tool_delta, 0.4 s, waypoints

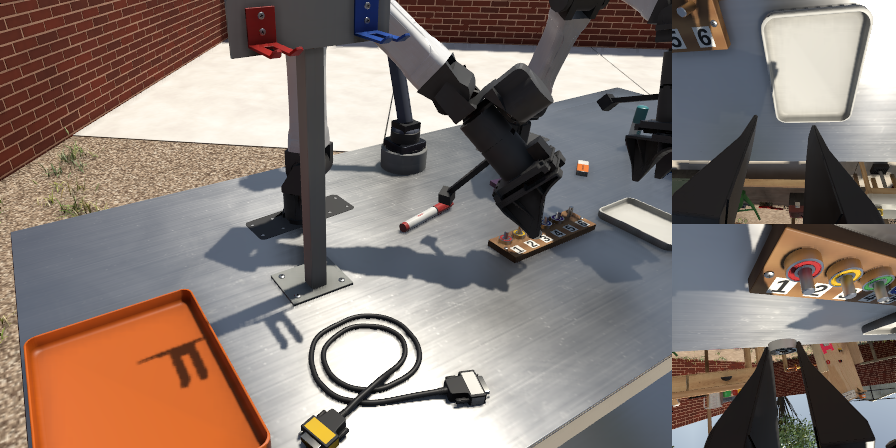R 303 414 670, 66 68 -31, 43 0 90, 21. L 522 370 773, 6 96 -26, 97 1 24, 42. Camera 1276, 0 52 85, 100 0 0

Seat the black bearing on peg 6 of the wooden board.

R482618528478497478490 L500500500500500500499
